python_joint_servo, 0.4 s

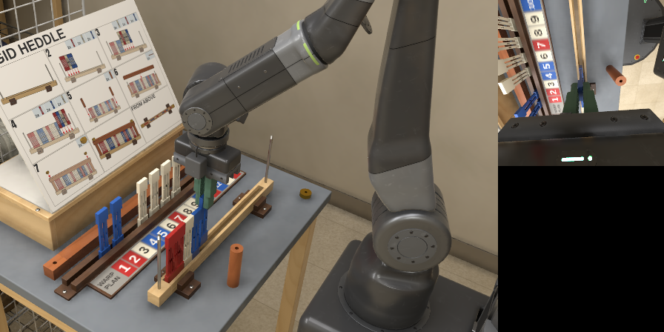R joints -21 21 110 0 49 -68, 409 64 153, 0 0 -100, -100 1 0, 7. Torso joints 503. Base. Camera -11 744 801, 36 -73 -58, -86 -50 9
arm.servo_j([-0.366, 0.374, 1.918, 0.000, 0.849, -1.195])
arm.gripper.move(0.007)
torso.move(0.503)
base.move(0.000, 0.000, 0.000)

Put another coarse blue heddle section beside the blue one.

arm.servo_j([-0.369, 0.376, 1.922, 0.002, 0.844, -1.193])
arm.gripper.move(0.000)
